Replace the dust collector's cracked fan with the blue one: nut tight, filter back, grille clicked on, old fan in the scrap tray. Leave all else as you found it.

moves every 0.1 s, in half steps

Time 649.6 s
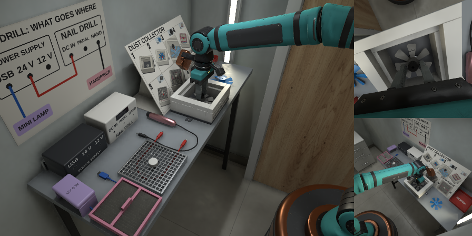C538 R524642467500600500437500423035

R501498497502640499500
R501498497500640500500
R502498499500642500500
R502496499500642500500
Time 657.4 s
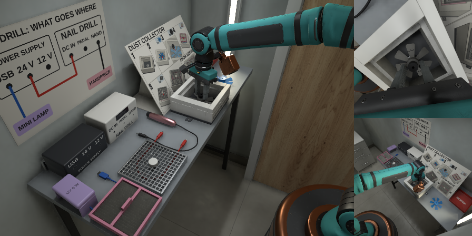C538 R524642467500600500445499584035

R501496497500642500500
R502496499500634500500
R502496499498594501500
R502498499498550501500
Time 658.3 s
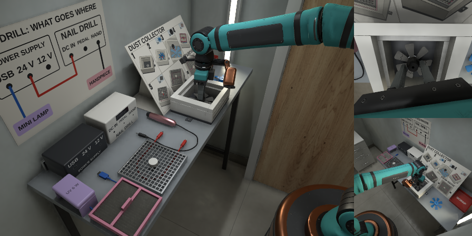C538 R524642467500600500526500597035

R501496497500478500500
R501496497500440500500
R501498497500402500500
R501496497500372500500
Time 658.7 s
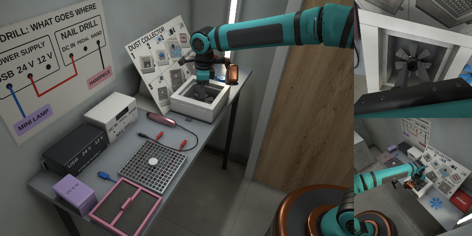C538 R524642467500600500498500600023

R501496497500362500500
R501496497500358500500
R501496497500358500500
R501496497500358500500
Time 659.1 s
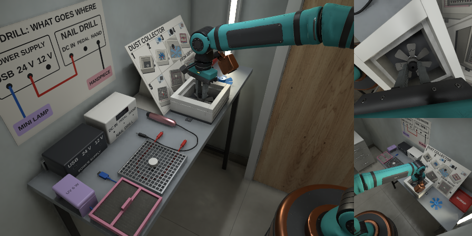C538 R524642467500600500425500567023

R501496497500358500500
R501496497500358500500
R501496497500358500500
R501496497500360500500
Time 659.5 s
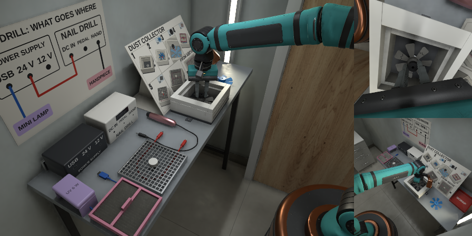C538 R524642467500600500401500489023

R501496497500360500500
R501496497500360500500
R501496497500358500500
R501496497498358501500
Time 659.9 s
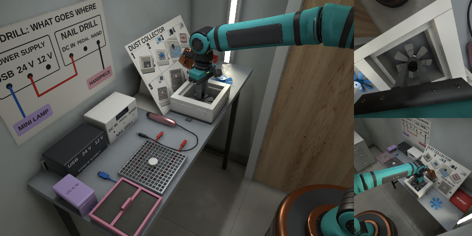C538 R524642467500600500441501420023

R501496497498358501500
R501496497498358501500
R501496497498360501500
R501496497498360501500
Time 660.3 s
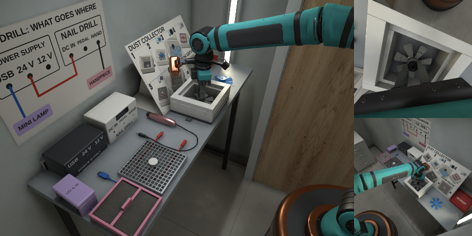C538 R524642467500600501520501402023

R501494497498360501500
R501494497498358501500
R501494497500358500500
R501494497499358498500
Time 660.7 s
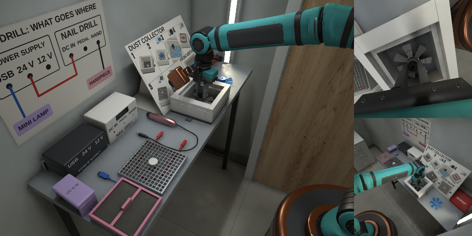C538 R524642467500600501586501448023

R501494497499358498500
R501494497499358498500
R501494497499366498500
R501490497499406498500
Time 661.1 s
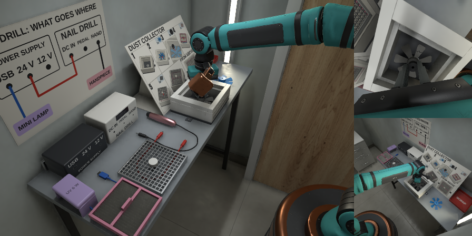C538 R524642467500600500596500528023

R502490499500450500500
R502492499
R502494499500496500500
R501496497
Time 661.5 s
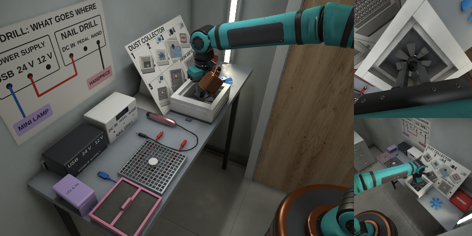C538 R524641467500600500588500548023

hold
hold
hold
R501482497500514500500
R501468497500530500500
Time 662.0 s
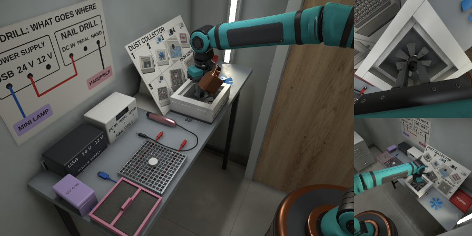C538 R524640467500600500588500547023

R501454497500542500500
R502450495500546500500
R503454486500548500500
R503458475500548500500
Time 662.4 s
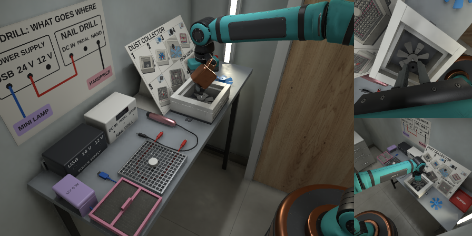C538 R524633466500600500597500523023

R503468464501548502500
R503478455501548502500
R504488451500548500500
R505494448500548500500
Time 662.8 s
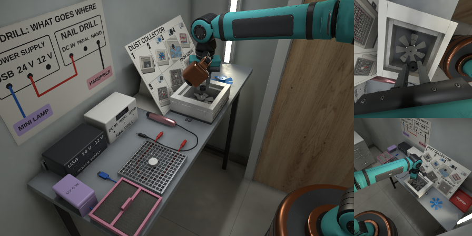C538 R524629460500600500600500494023

R505496448500548500500
R504496446500548500500
R505498448500548500500
R503498449500548500500
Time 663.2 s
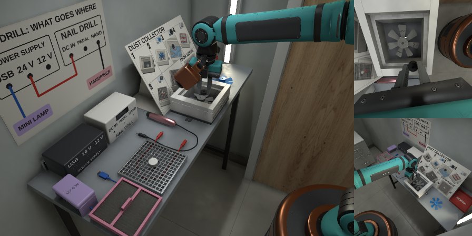C538 R524629451500600500594500466023

R505500448500548500500
R504504451500548500500
R503514460501546502500
R502522473501540502500
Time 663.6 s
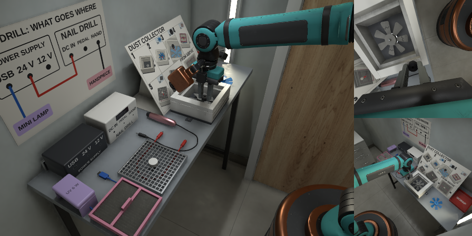C538 R525630443500600500581500441023

R503526486500530500500
R501522493500520500500
R503514497500512500500
hold
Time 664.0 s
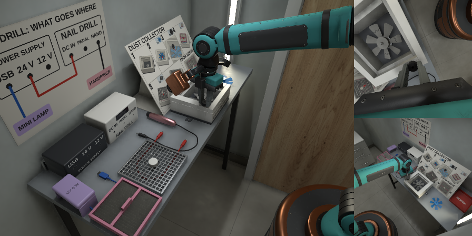C538 R525634442500600500571500430023

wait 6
R500500500
hold
hold
R502500499500500500517
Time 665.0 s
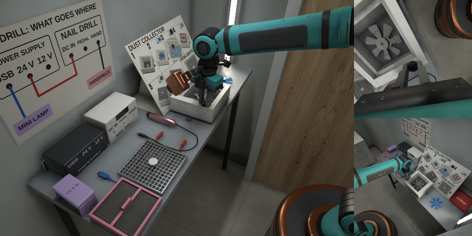C538 R525635442500600500571500429023

hold
hold
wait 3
R503472501500500500510
R503450507501502502500
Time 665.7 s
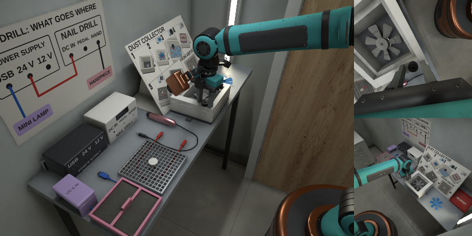C538 R525634442500600500571500429049

R505446511500514504500
R504464516499528509500
R503482518498540512500
R505490522499546513500
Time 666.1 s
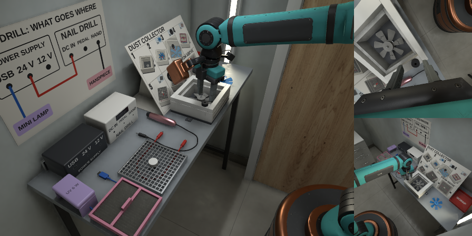C538 R525627445496600500561502421050

R505494522500546515500
R505494522500546515500
R504496524500546515500
R504496524500546515500
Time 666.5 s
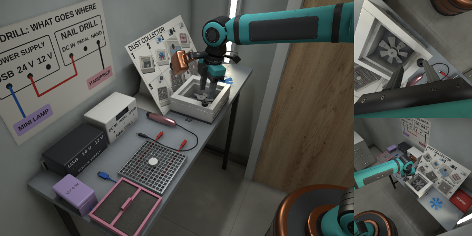C538 R526627449488599501537506407050

R505496524500546515500
R505498524500546515500
R505498522500546515500
R503502523499546513500
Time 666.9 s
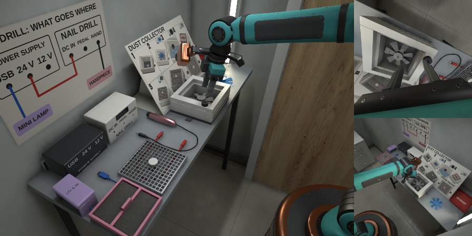C538 R526627453480598505510507401050

R505502524499548513500
R505504524499548513500
R505504524502546514500
R505506522502546514500
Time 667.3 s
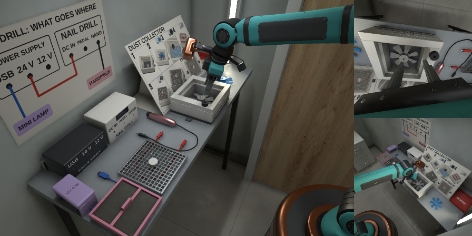C538 R527628457475596511481506402050

R505506522502546514500
R507508521500546515500
R506510519500546515500
R506510519499542513500
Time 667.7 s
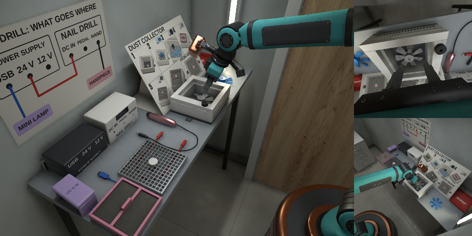C538 R528630461470594518455503411050

R504508516500536511500
R505506511501526508500
R502502506502516504500
R503500501501508502500
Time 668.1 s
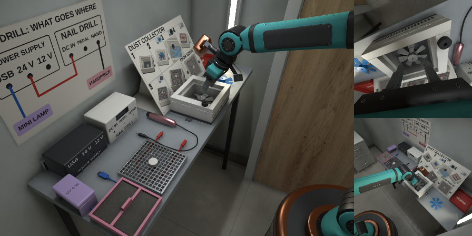C538 R528631463469592523440500420050

hold
hold
hold
R493518505
R485540511
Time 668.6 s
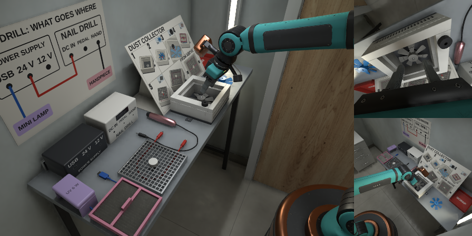C538 R528632464469592524439500421050

R480560515
R480562515
R483552511
R487542510
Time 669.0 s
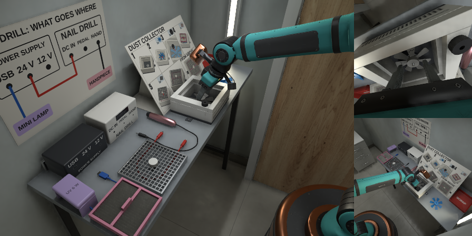C538 R524642466469592524439500421050

R493524505
hold
hold
hold
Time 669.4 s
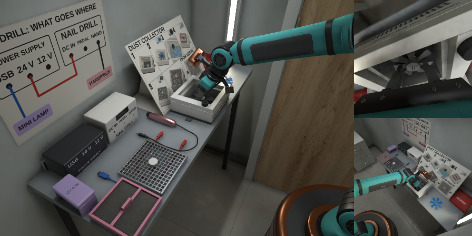C538 R523645467469592524439500421050

R499498498500500500460
R499498498500500500460
R501496497500500500460
R501496497500500500490
R502496499500500500490
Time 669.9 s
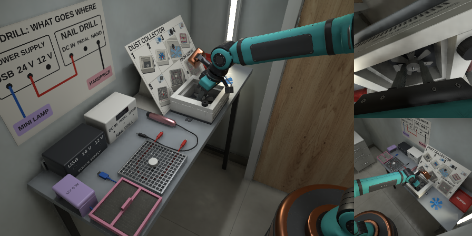C538 R523645467469592524439500421032

R502498499500500500490
hold
hold
R501496497
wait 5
R502484499
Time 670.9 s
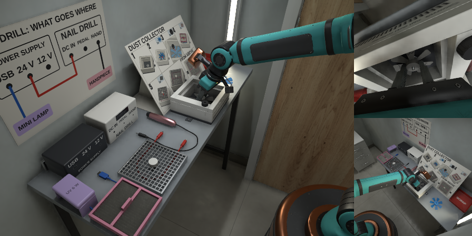C538 R523645467469592524439500421032

R502472499
R501460497
R501454497
R501438497
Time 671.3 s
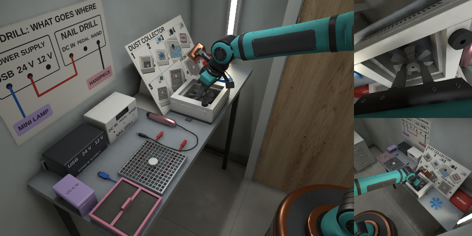C538 R523639467469592523439500421032

R503422503
R512422523
R521436550
R532462582500502500500
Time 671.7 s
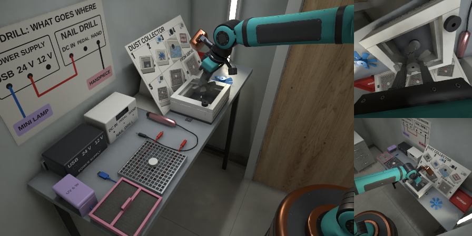C538 R525628472469592523439500421032

R539482605500504500500
R545494620503506501500
R548498623503506501500
R548502623502506499500
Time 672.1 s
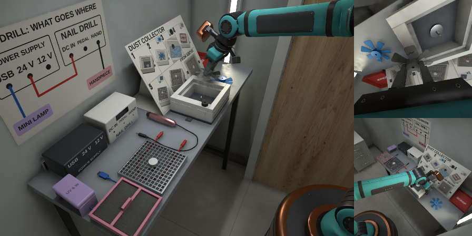C538 R532627492469592524437499422032

R548500623
R548504623502506499500
R548502623
R548502623502506499500
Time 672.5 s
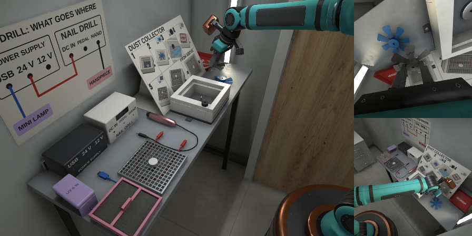C538 R541628513470592525435500424032

R547502624502506499500
R543502625
R538504625500506500500
R528508627500506500500
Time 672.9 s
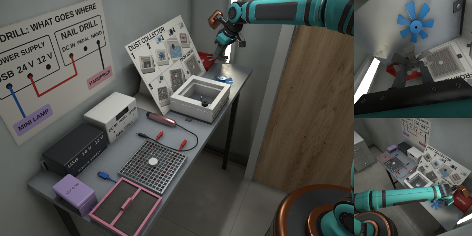C538 R547629534471592526433500426032

R513512627
R488520624503504501500
R465526614
R444530595
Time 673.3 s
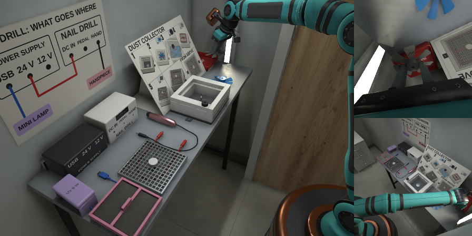C538 R545633555472592527431500428032

R430532572
R432526550
R445520534
R467508520
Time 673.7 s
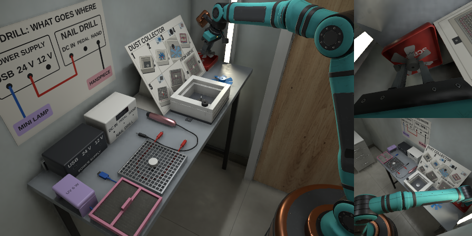C538 R535638564472592527431500428032

hold
hold
R501496497
hold
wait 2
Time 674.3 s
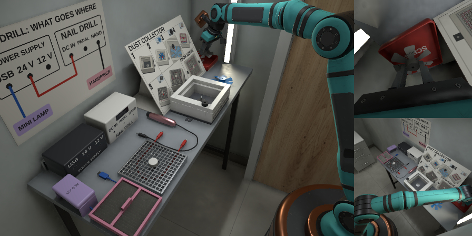C538 R533638565472592527431500428032

hold
R501494497
hold
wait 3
R499520498
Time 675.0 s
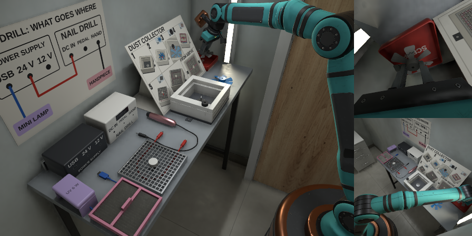C538 R533638565472592527431500428032

R498542501
R498558501
R500554500
R501542497
